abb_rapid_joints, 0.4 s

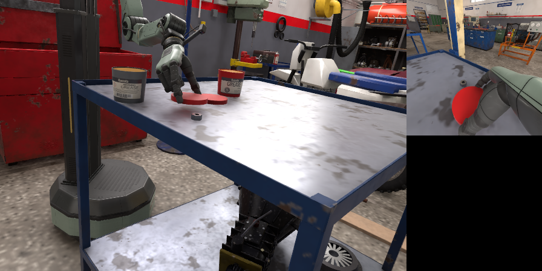R joints 55 30 70 -19 -56 72, 494 -644 923, 50 -20 -85, -38 -93 0, 70, tips 19 -5 149, 20 116 150, 8 52 83, -13 49 73. Torso joints 701. Camera 557 -1479 1092, -1 94 -33, 99 4 10
MoveAbsJ [55.2,30.3,69.9,-19.1,-56.2,72.3], vmax, fine, tool0;
g_MoveTo 70.3;
Set_thumb [18.6,-5.4,149.2];
Set_index [19.5,115.7,150.4];
Set_middle [8.1,52.3,82.9];
Set_ring [-13.3,48.6,73.5];
Set_torso [700.7];

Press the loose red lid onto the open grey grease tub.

MoveAbsJ [57.7,26.7,88.5,-16.7,-70.2,67.0], vmax, fine, tool0;
g_MoveTo 55.3;
Set_thumb [21.8,40.5,149.2];
Set_index [22.4,70.7,149.1];
Set_middle [8.2,52.2,77.1];
Set_ring [-13.3,49.8,70.0];
